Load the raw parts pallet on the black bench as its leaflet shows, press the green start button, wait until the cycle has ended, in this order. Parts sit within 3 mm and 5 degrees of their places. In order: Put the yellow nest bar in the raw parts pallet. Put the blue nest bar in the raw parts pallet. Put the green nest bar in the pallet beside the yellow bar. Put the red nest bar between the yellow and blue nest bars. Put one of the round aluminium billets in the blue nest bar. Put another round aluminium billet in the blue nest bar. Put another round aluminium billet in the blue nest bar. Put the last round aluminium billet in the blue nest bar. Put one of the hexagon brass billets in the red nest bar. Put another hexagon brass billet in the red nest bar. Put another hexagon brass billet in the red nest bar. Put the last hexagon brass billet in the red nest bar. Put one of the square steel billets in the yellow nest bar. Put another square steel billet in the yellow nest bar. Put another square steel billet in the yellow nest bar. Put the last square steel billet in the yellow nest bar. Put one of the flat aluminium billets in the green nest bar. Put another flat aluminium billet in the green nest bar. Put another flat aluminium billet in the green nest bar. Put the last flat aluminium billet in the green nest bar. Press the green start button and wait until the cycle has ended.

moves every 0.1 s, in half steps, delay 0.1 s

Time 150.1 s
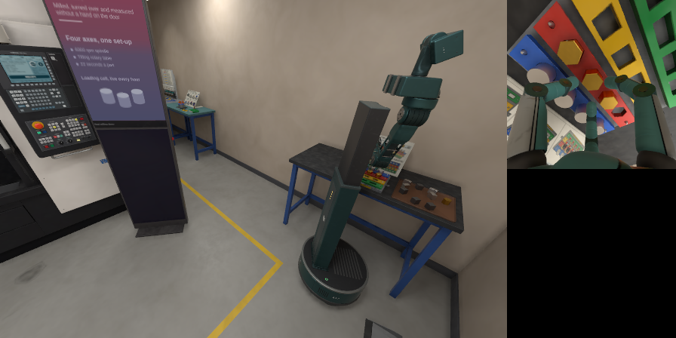C530 R744675566500600499406500534047t500468652i528516652m472516652e708632512

R577504430500520500500
R578504432499520498500
R577504430499518498500
R577504430499518498500
R577504430499520498500
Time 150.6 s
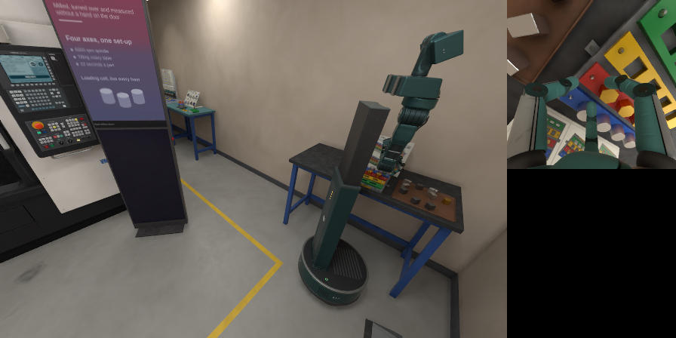C530 R764675547500600500413500550047t500468652i528516652m472516652e713634504

R577504430499520498500
R577504430499518498500
R578504429499518498500
R579504431499520498500
R578502432500520500500
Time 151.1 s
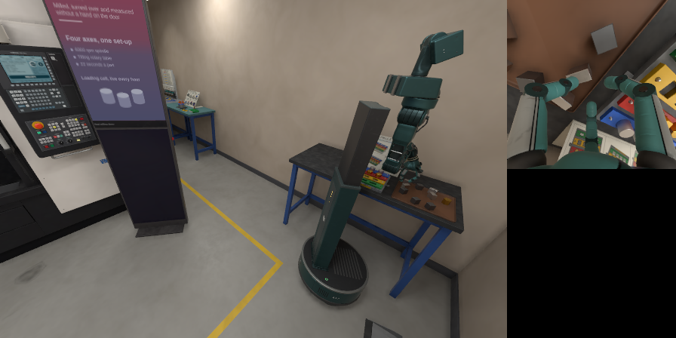C530 R785677528500600500424500565047t500468652i528516652m472516652e720634500

R577504430500518500500
R577504430499518498500
R577504430499520498500
R577502430499520498500
R578502429499518498500
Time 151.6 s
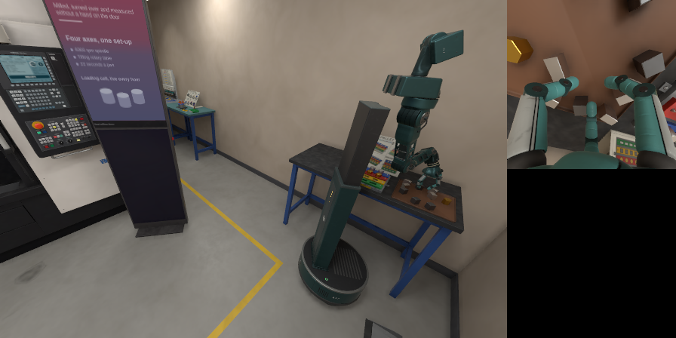C530 R805678510499600500436499577047t500468652i528516652m472516652e733630498

R578504429499518498500
R576504433499518498500
R568502439499518498500
R557502449499514498500
R543502461499510498500
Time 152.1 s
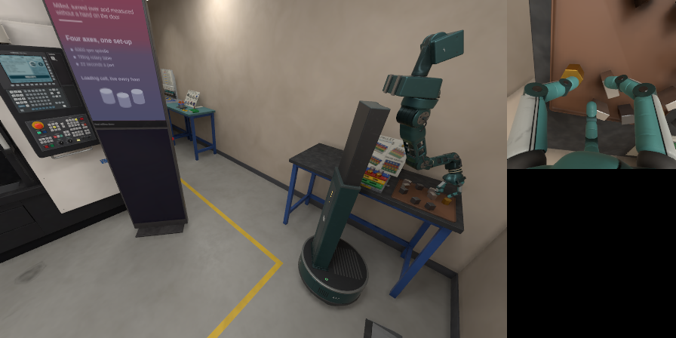C530 R824679492499600500450499587047t500468652i528516652m472516652e750621494

R529502472499508498500
R515502486
hold
hold
hold
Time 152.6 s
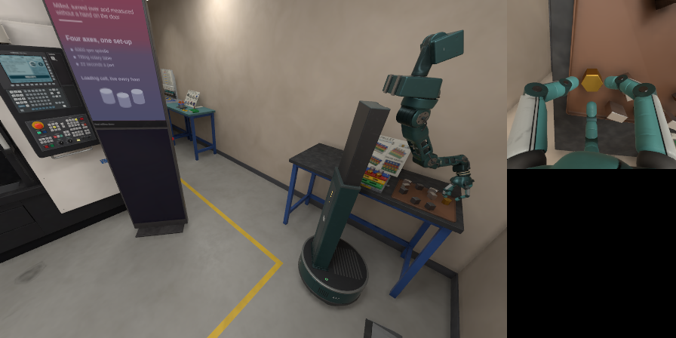C530 R830679487500600500454500589047t500468652i528516652m472516652e757616492

R498502501
R498508501
R500512500
R500512500
R500510500
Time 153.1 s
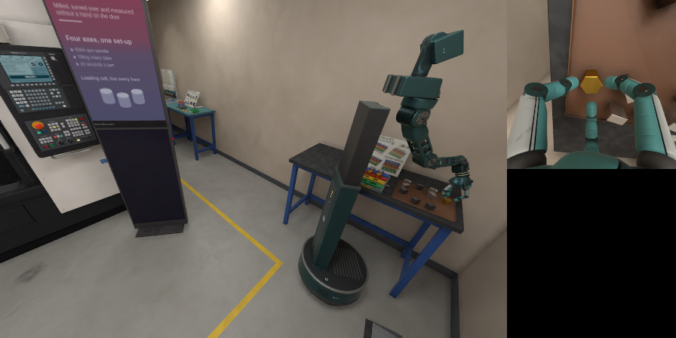C530 R830681487500600500454500589047t500468652i528516652m472516652e757616492

R500512500
R500512500
R500510500
R500510500
R500512500
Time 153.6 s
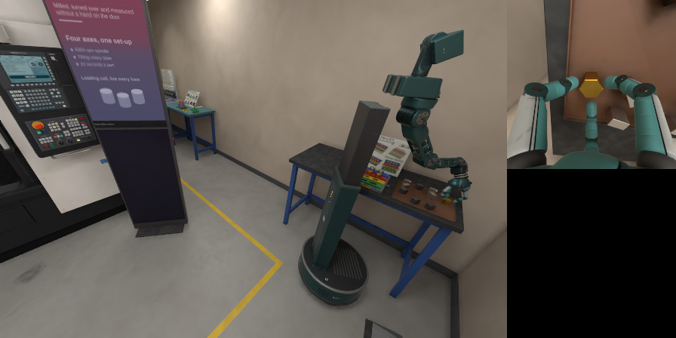C530 R830684487500600500454500589047t500468652i528516652m472516652e757615492

R500512500
R500510500
R500510500
R500512500
R500508500
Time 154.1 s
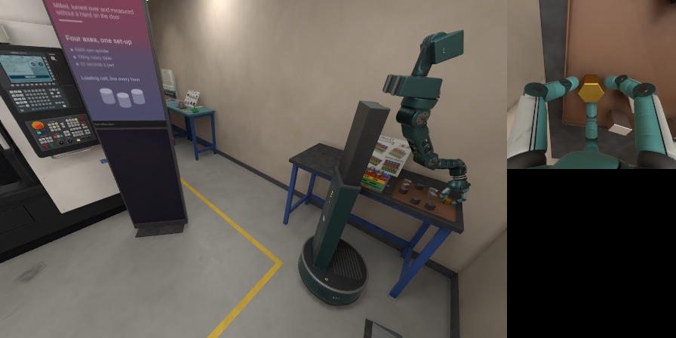C530 R829687487500600500454500589047t500468652i528516652m472516652e758615492

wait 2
Rt500503500i497498500m502499500
Rt500509500i492496500m507496500
Rt500511500i490494500m509495500
Rt500511500i490494500m509495500
Rt500501500i499499500m501500500
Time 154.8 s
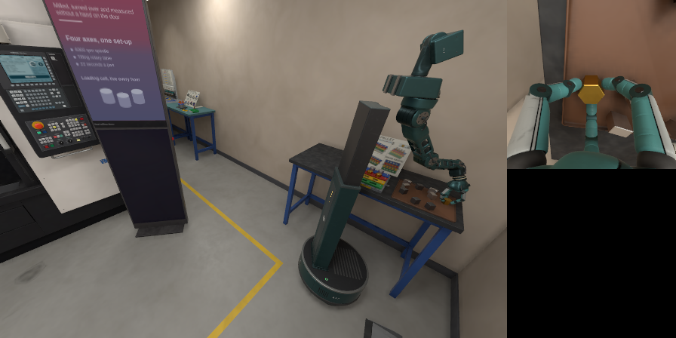C530 R829688487500600500454500589035t500475652i522513652m477513652e758615492

Rt500507496i490494494m509495495
Rt500515492i481489488m518490489
Rt500519490i477487486m522487487
R500494500t500514493i483490490m517490491
R500474500t500512495i486492493m514492494
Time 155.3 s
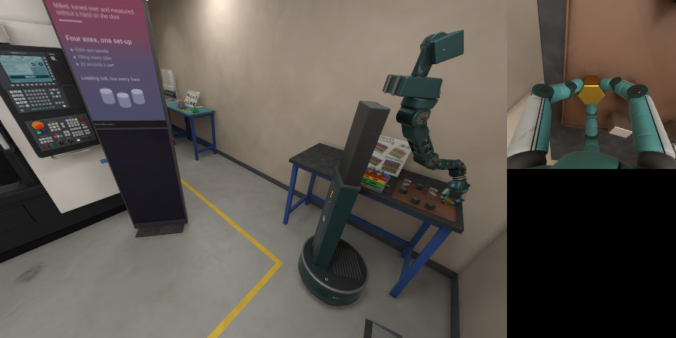C530 R829688487500600500454500589030t500477652i520511652m479512651e758615492

R499450503
R491430513500498500500i485491492m514492493
R475432530500494500500t500513494i484490491m516491491
R454454555500488500500t500515493i482489490m518489490
R435480575501484502500t500517492i479488488m520488489
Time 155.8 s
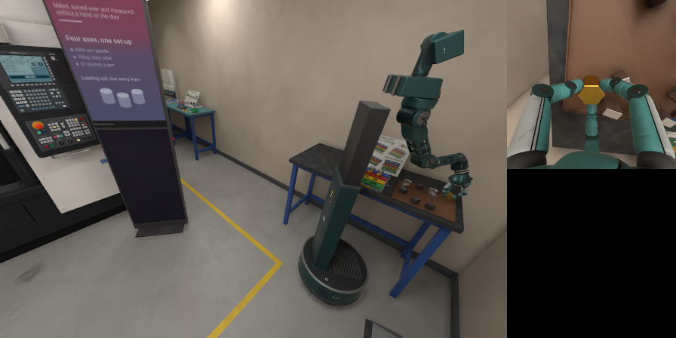C530 R827676490500600500452500588031t500476652i520512652m479512651e754618493

R427492586499482503500
R425494587500482500500m520488489
R426496584500482500500t500517492
R424496581501482502500
R424494581501482502500
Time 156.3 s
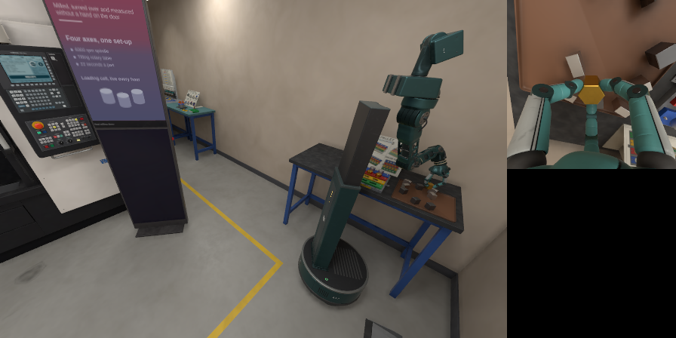C530 R809673512501600499439501579030t500477652i520511652m479512651e738627500

R422494582501482502500
R422494580501482502500
R421496578501482502500
R420496576500482500500
R417494575500482500500
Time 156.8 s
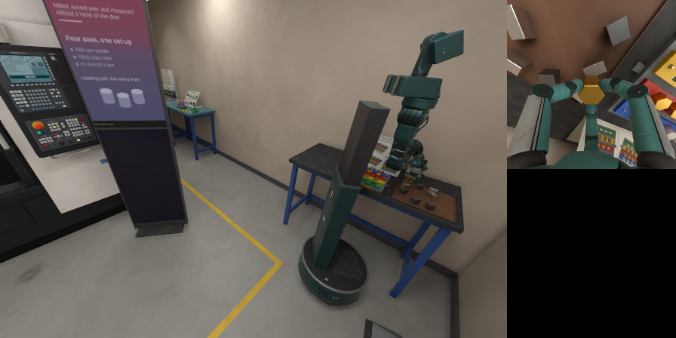C530 R789672533500600500426500568030t500477652i520511652m479512651e726631504

R417494575501482502500
R419494574501482502500
R416494574501482502500
R415494572503482501500
R414494570501482502500
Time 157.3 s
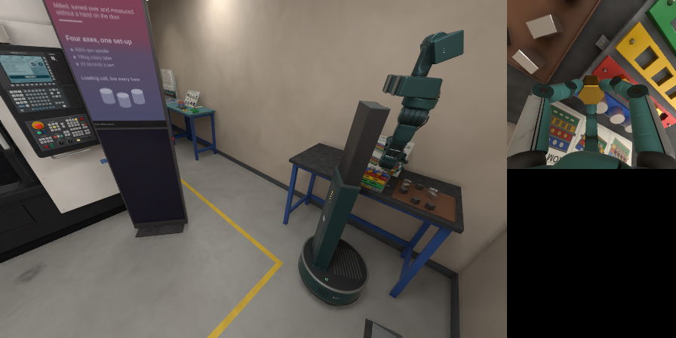C530 R767671553500600499416501555030t500477652i520511652m479512651e718631510

R413494568501482502500
R412494569501482502500
R411494567501482502500
R411494567500482500500
R410494566500482500500
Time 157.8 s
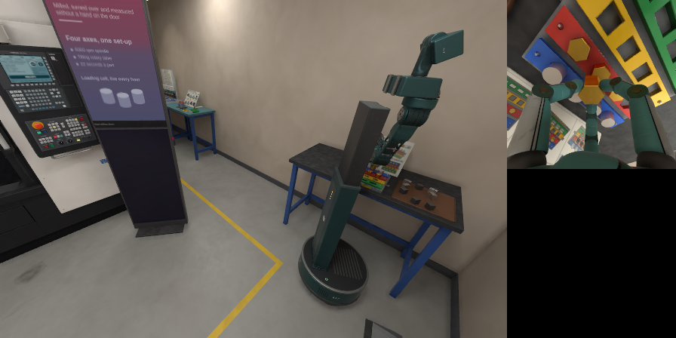C530 R744670572500600499408500540030t500477652i520511652m479512651e710630518

R408494562501482502500
R414498557503484501500
R429514547503486501500i479487488m520487489
R451530531501490502500
R476538514i479487488m520487489
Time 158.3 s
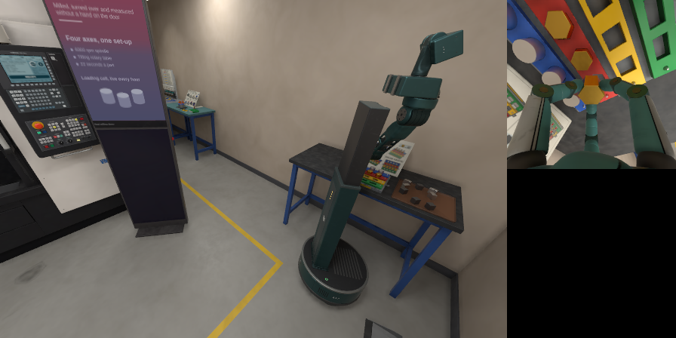C530 R721671588501600500403501525030t500477652i520511652m479512651e702625527

R494532505i479487488m520487489
R500518500i480487488m520487489
Ri480487488m520487489
Ri480487488m520487489
Ri480487488m520487489
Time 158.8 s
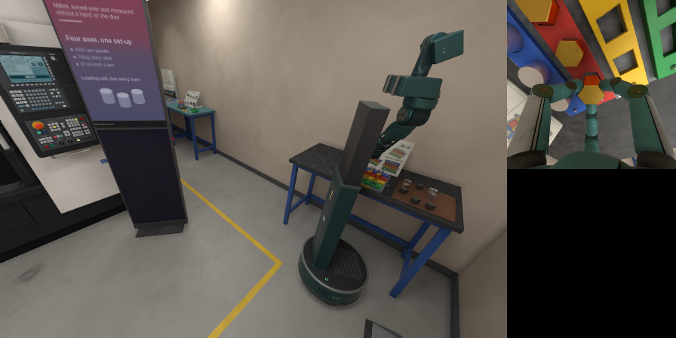C530 R718678590500600500403500524030t500477652i520511651m479512651e701625528

Ri480486488m520487489
Ri480486488m520487489
R500500500i480486488m520487489
R500506500499500498500i480486488m520487489
R500508500i480486488m520487489
R500508500i480486488m520487489
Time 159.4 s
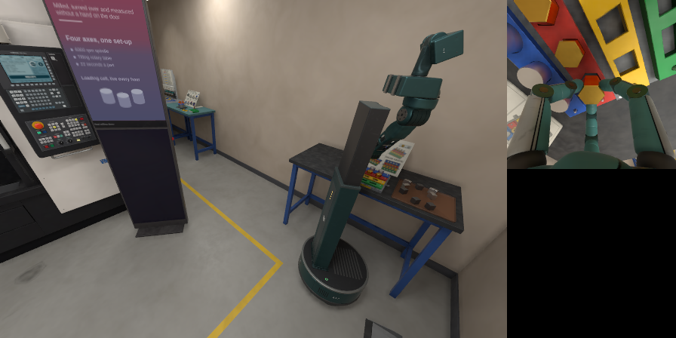C530 R718679590500600499403500524030t500477652i520511651m479512651e700625528

R500508500i480486488m520487489
R500510500i480486488m520487489
R499510498i480486488m520487489
R500508500i480486488m520487489
R500508500i480486488m520487489
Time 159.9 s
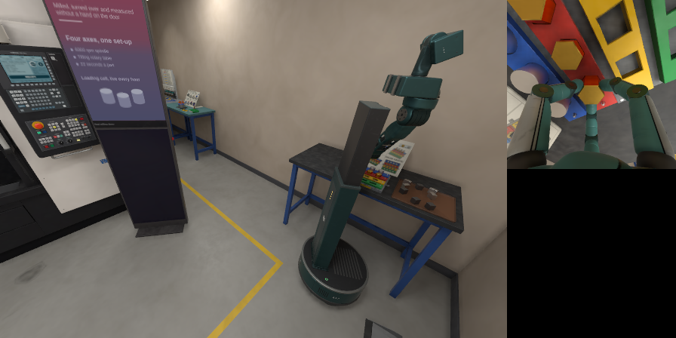C530 R718682590500600499403501524030t500477652i520511651m479512651e700624528

R500510500i480486488m520487489
R499508498i480486488m520487489
Ri480486488m520487489
Ri480486488m520487489
Ri480486488m520487489
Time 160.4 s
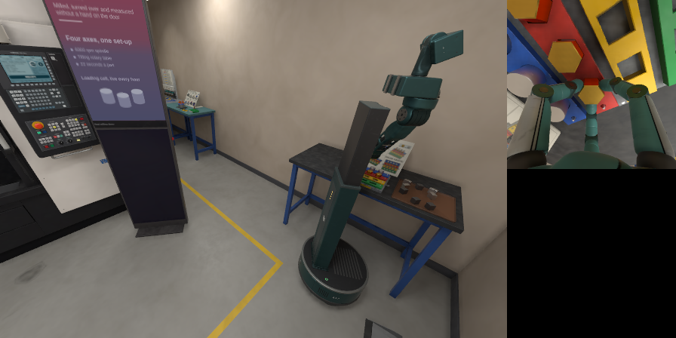C530 R718684590500600500403501524030t500477652i520511651m479512651e700625528

Ri480486488m520487489
R500500500t500510496i488492494m511492495
Rt500501500i499499500m501499500
R500498500t500499500i501500500m499500500
Rt500499500i501501500m499501500
Rt500498499i501501499m499501499
Rt500498500i502501500m498501500
Rt500491500i508505500m493504500
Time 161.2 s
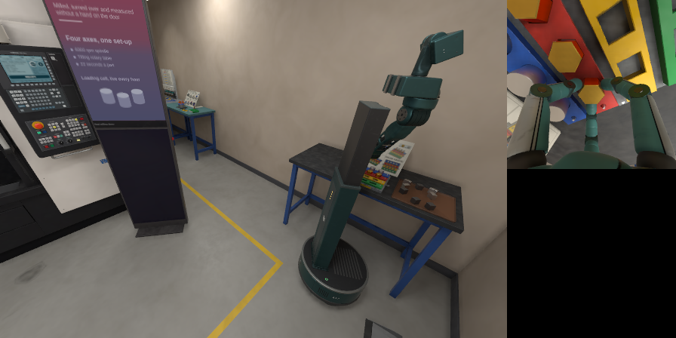C530 R718684590500600500403501524036t500474652i522513652m477513651e700624528

Rm493504501
hold
hold
hold
Rm499501500
R500488500
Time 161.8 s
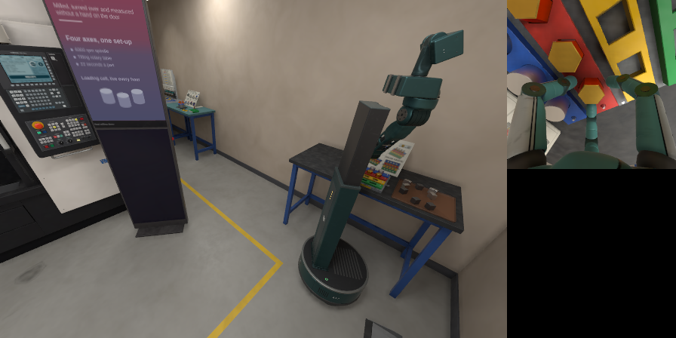C530 R718684590500600500403501524052t500465652i530517652m470517652e700624528

R500466500
R504454494
R512462480500502500500
R522476464500504500500
R533486445500506500500
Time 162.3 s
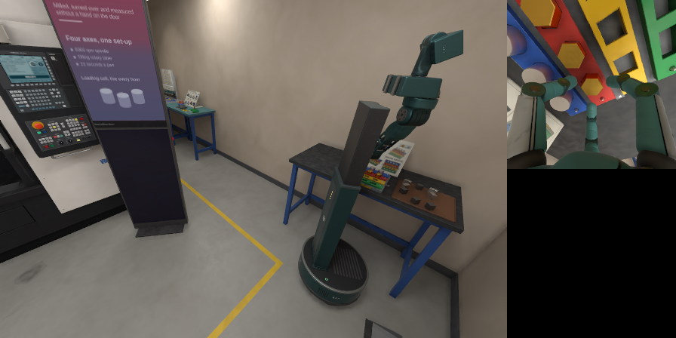C530 R719676588501600500403501524053t500465652i530517652m470518652e701625527

R544492428500506500500
R552498416497506499500
R554502412497508499500
R555504409500508500500
R555504409500508500500
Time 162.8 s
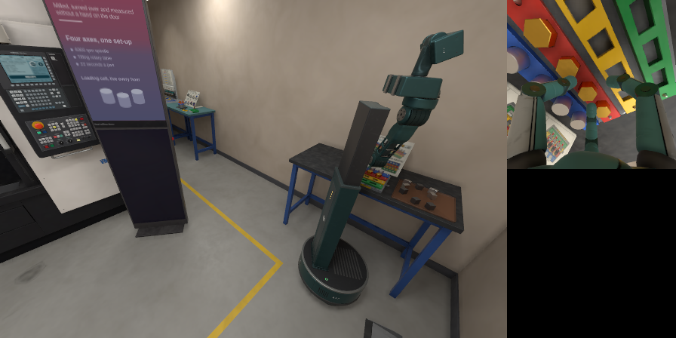C530 R731674569501600499405501530053t500465652i530517652m470518652e704633512

R556504411500508500500
R556504411499508498500
R554504412499508498500
R553504410497508499500
R554504412499508498500
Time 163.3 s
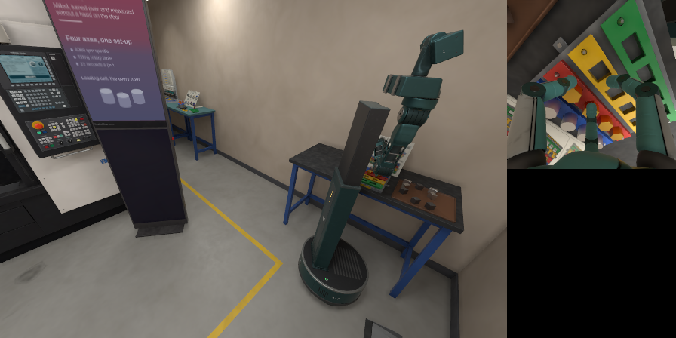C530 R747675543500600500407500537053t500465652i530517652m470518652e704637491

R556504411499508498500
R555502409499508498500
R555502409499508498500
R556504411499508498500
R556504411499508498500
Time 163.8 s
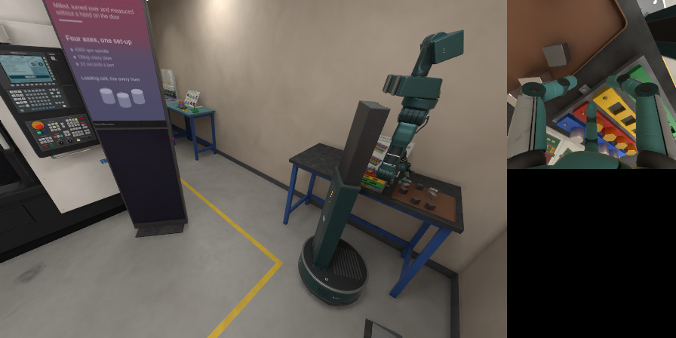C530 R761676519500600500410500544053t500465652i530517652m470518652e700638482

R556504411499508498500
R554504412499508498500
R556504411497508499500
R558502410497508499500
R559504412499508498500
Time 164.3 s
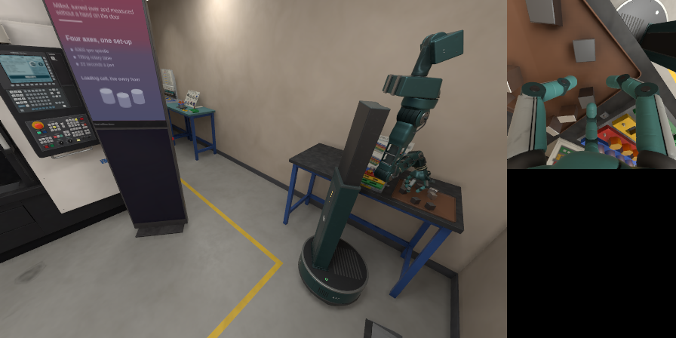C530 R775677495500600500414500551053t500465652i530517652m470518652e701638483

R554504417499508498500
R546504427499508498500
R537504441
R528506457500504500500
R520504472
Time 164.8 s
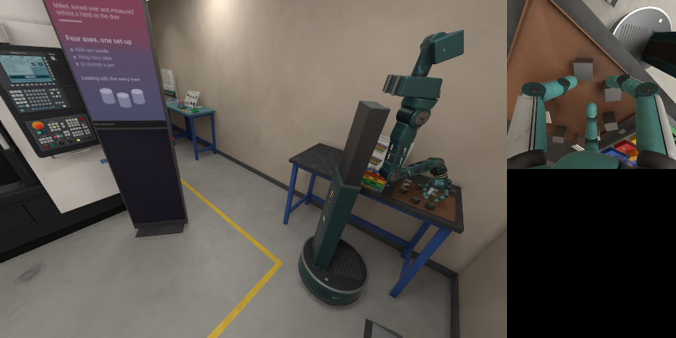C530 R786678477500600500417500556053t500465652i530517652m470518652e708637483

hold
hold
R500500500
hold
R500502500
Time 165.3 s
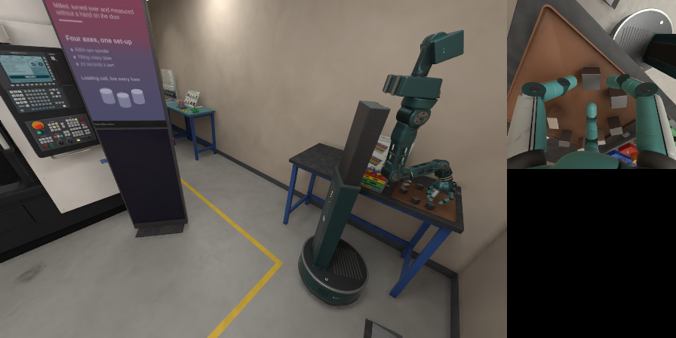C530 R789679473500600500417500556053t500465652i530517652m470518652e710637483

R500508500
R500512500
R500512500
R500510500
R500512500
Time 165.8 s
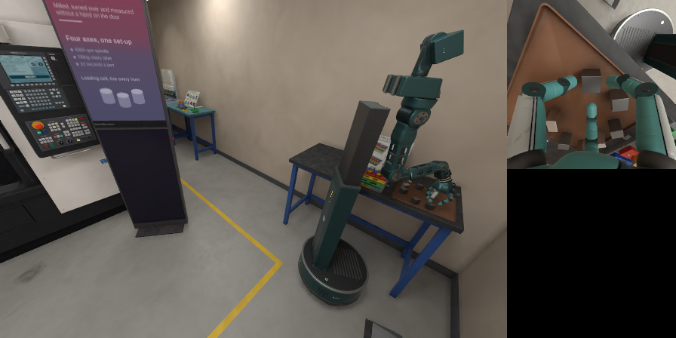C530 R789681473500600500417500556053t500465652i530517652m470518652e710637483

R500512500
R500512500498500501500
R500512500
R500512500
R500510500
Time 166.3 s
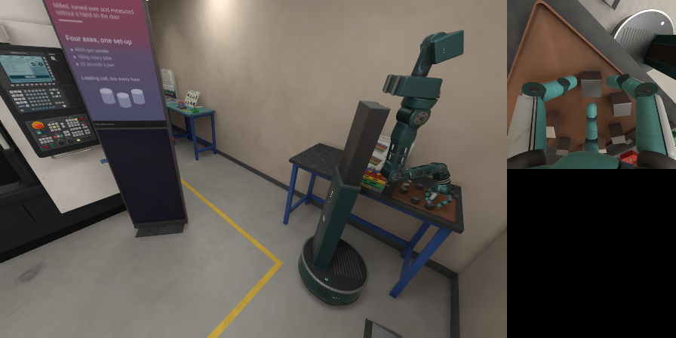C530 R789685473500600499417500556053t500465652i530517652m470518652e709637483

R500510500
R500512500
R500512500
R500512500
hold
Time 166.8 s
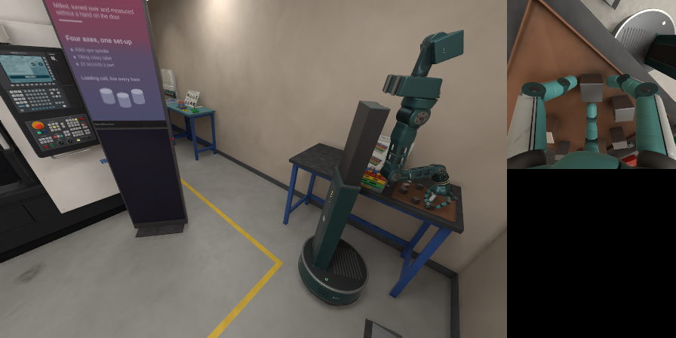C530 R789687473500600499417500556053t500465652i530517652m470518652e709637483

hold
hold
Rt500504500i497498500m504498500
Rt500510500i492495500m509495500
Rt500511500i491495500m510494500
Rt500511500i490494500m510494500
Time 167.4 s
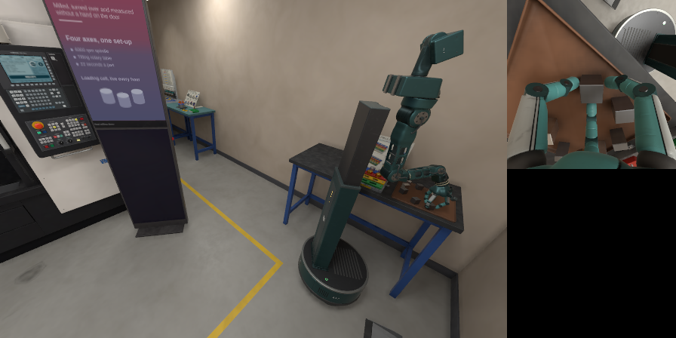C530 R789688473500600500417500556042t500471652i526515652m474515652e709637483

Rt500501500i496498500
Rt500507497i490494496m508496496
Rt500516492i479488489m516491490
Rt500524487i471483481m524486483
R500490500i472484482m522487485
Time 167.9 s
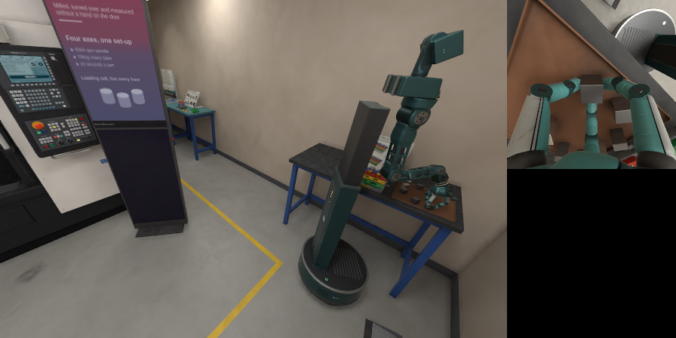C530 R789688473500600499417500556031t500474652i523513652m483510651e709637483

R499470503t500521490i475485485m519489489
R496448509499496498500t500517493i479487489m513492493
R486428521499492498500t500519491i476486486m515491491
R471428539500486500500t500521490i474484484m518489489
R455442563500478500500t500523489i473483483m520489488
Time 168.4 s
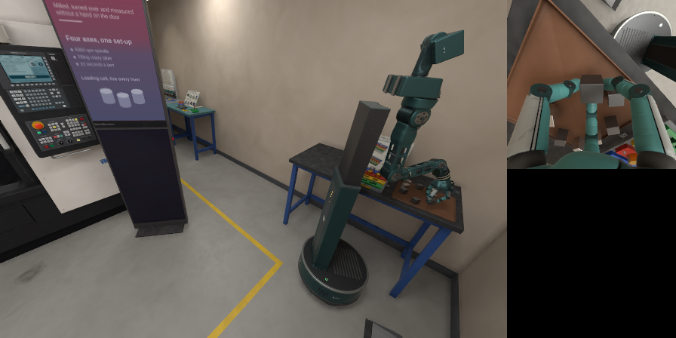C530 R787677476501600499415501553030t500475652i522513652m483510650e708637483

R443464582501472502500i473483483
R436486591501468502500i473483482
R434498591501466502500i473483482
R434504591500466500500i473483483m519489489
R435506593500468500500i473483483
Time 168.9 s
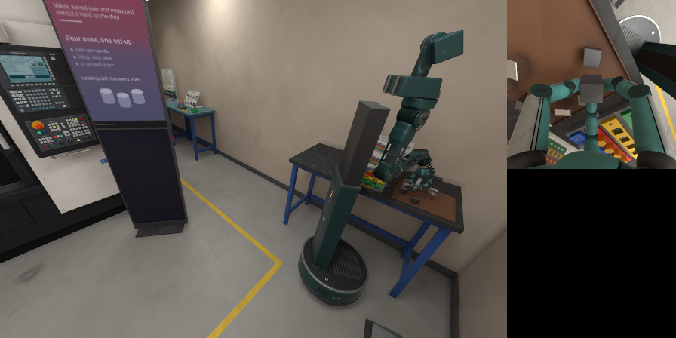C530 R772671498501600499404501528030t500475652i522513652m484509650e698638482

R434506591501468502500i473482483
R435506593503466501500i473482483
R435506593503466501500i473482482m518489489
R435508593501468502500i473482482
R435508593501468502500i473482482
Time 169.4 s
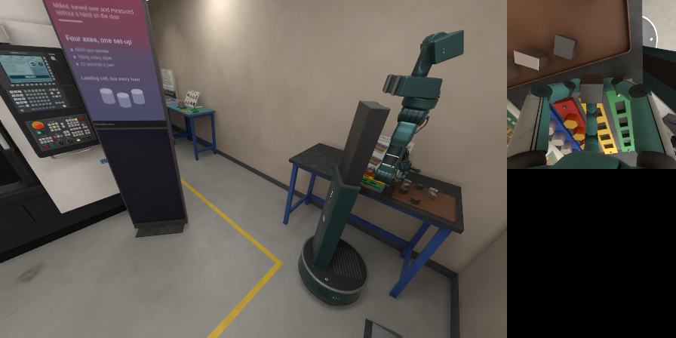C530 R755673523501600498400501499030t500475652i522513652m484509650e695637477

R439510587501468502500i473482482
R447512576501472502500i473482482
R457514562503480501500i473481482
R470518542503486501500i474481482m518489490
R483516524503492501500i474481482m518489490
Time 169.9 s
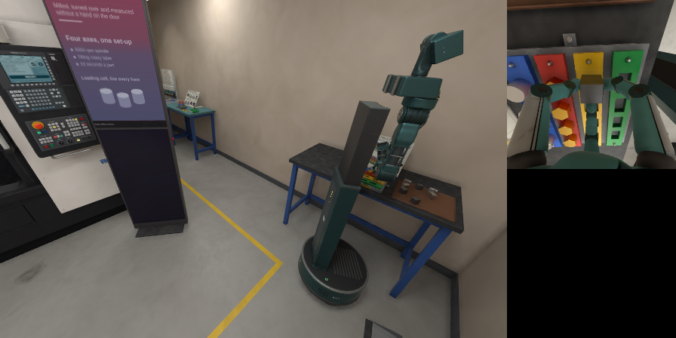C530 R741676542501600499403501475030t500475652i522513652m484509650e699638480

R494508510501496502500i474481482m518489490
Ri474481482m518489490
Ri474481482m518489490
Ri474481482m518489490
R500500500i474480482m517489490
R500506500499500498500i474480482m517489490
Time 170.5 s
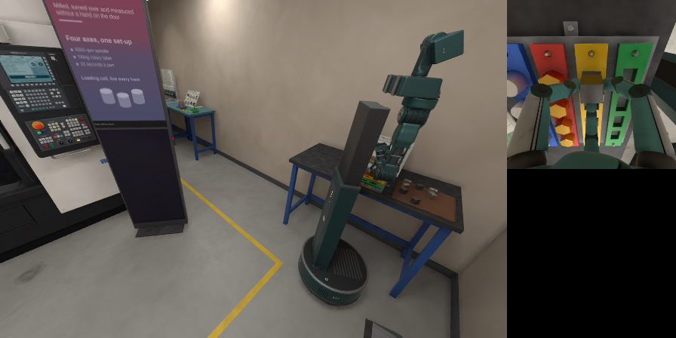C530 R740678544500600499404500473030t500475652i522513652m484509650e699638481

R500508500497498495500i474480482m517489490
R500510500i474480482m517489490
R500510500i474480482m517489490
R499510498i474480482m517489490
R499508498i474480481m517489490
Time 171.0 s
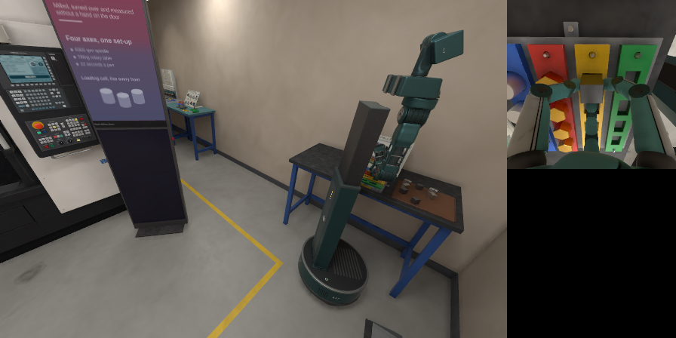C530 R740681545503600498404502472030t500475652i522513652m484510650e699638480

R500508500t501523488i474480481m517489490
R500510500i474479481m517489490
R500510500i474479481m516489490
R500506500i474479481m516490490
Ri474479481m516490490
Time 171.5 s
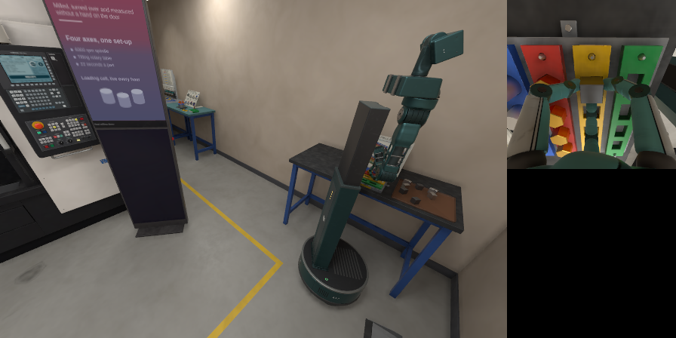C530 R740684544503600498404502472030t500475651i522513652m484510650e699638479

Ri474479481m516490491
Ri474479481m516490491
Rt501523488i474479481m516490491
R500500500t500512495i486488492m508495496
Rt500499500i499500500m501500500
Ri501500500m499500500
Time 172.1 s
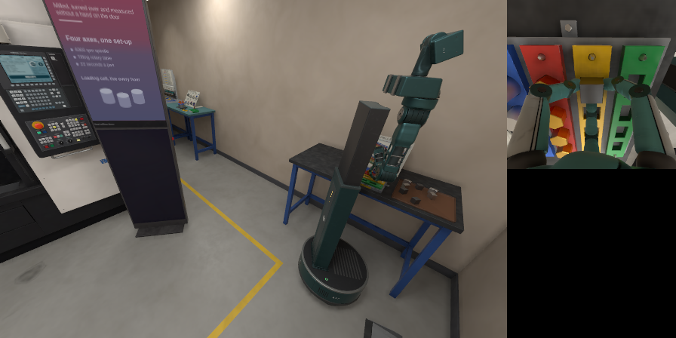C530 R740684544503600498404502472032t500474652i523513652m483510650e699638479

R500500500498500501500t500499500i501501500m499501500
Rt500499500i501501500m498501500
Rt500498500i501501500m498501500
Rt500492500i506504500m490506501
Rt500492500i507504500m490506501
Rt500495500i505503500m491505501
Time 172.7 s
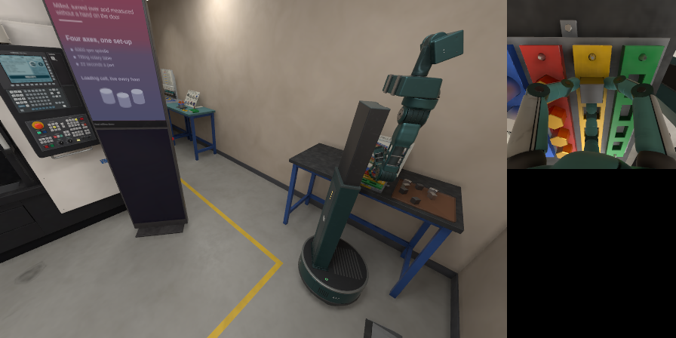C530 R740684545502600497404501472040t500470652i526515652m479512651e699638480

Ri502501500m494503501
Rm495503501
R500500500
R500484500m495503501
R500460500m496502501
